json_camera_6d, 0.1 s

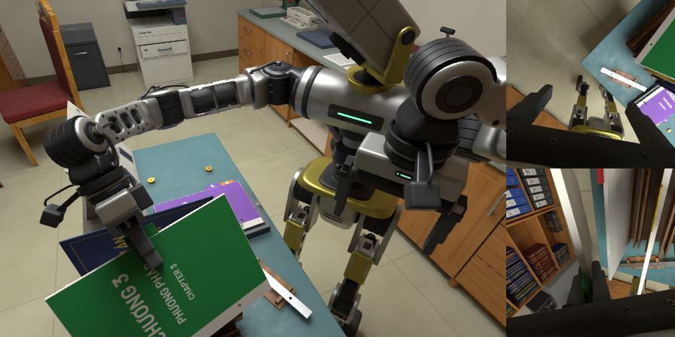R -160 143 479, 43 86 26, -43 -5 90, 7. L 178 77 413, -1 77 64, -84 -35 41, 110. Base. Camera 755, 1 -77 -64
{"right": {"position": [-0.160, 0.143, 0.479], "rotation": [-0.793, 0.502, -0.346, -0.426, -0.052, 0.903], "gripper": 0.007}, "left": {"position": [0.178, 0.077, 0.413], "rotation": [-0.542, 0.535, -0.648, -0.840, -0.352, 0.412], "gripper": 0.110}, "base": [0.000, 0.000, 0.000]}

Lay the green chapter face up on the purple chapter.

{"right": {"position": [-0.173, 0.098, 0.498], "rotation": [-0.722, 0.554, -0.413, -0.362, 0.205, 0.909], "gripper": 0.000}, "left": {"position": [0.178, 0.077, 0.414], "rotation": [-0.542, 0.535, -0.648, -0.840, -0.351, 0.413], "gripper": 0.110}, "base": [0.000, 0.000, 0.000]}
